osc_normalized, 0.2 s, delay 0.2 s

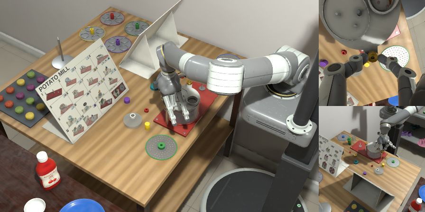R 480 164 141, 0 0 -100, -85 52 0, 20, tips 0 -20 176, 30 126 156, 0 23 179, -30 128 154. Camera -149 1188 1373, 38 -58 -72, -84 -55 0

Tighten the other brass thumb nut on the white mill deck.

[-0.001, 0.002, -0.002, 0.010, 0.006, 0.184, 0.67, 0.000, -0.013, -0.003, 0.000, 0.000, 0.000, 0.000, 0.021, 0.000, 0.000, 0.000, 0.000]
